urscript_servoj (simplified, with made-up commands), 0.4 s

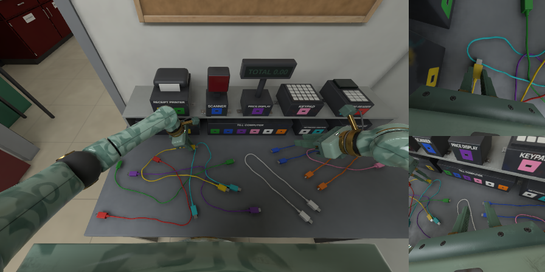R joints -10 75 -3 124 78 -47 15, 428 -333 196, 58 36 -73, 53 -85 1, 35. L joints 51 16 -61 63 86 -82 -30, 515 64 25, 2 -35 -94, -100 -2 -1, 18. Torso joints 399. Base. Head 0 53. Camera 120 0 628, 60 0 -80, 0 -100 0
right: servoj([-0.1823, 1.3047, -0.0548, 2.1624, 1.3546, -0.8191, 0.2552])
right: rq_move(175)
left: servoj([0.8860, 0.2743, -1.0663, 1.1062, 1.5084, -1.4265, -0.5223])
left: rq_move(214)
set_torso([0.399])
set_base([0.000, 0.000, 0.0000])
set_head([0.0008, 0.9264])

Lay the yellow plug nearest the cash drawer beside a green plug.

right: servoj([-0.1839, 1.3053, -0.0537, 2.1627, 1.3543, -0.8184, 0.2552])
left: servoj([0.7723, 0.5190, -0.9667, 1.5086, 1.4868, -1.3176, -0.2198])
left: rq_move(255)
set_base([0.000, 0.000, -0.0001])
